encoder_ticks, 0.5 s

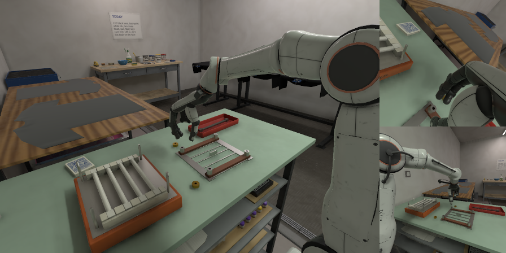R joints 13 5 99 12 57 -63, 636 -42 104, -2 0 -100, 93 36 -2, 38, tips 21 36 177, 34 96 178, 9 97 178, -14 57 94, -30 55 85. Torso joints 351. Base. Camera 57 355 468, 73 -53 -42, -60 -80 -2
2200,2106,3175,2181,2694,1335,38,21,36,177,34,96,178,9,97,178,-14,57,94,-30,55,85,351,0,0,2048

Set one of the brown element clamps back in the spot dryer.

2258,2149,3169,2117,2577,1558,39,21,36,177,33,96,178,9,97,178,-14,57,94,-30,55,84,351,0,0,2048
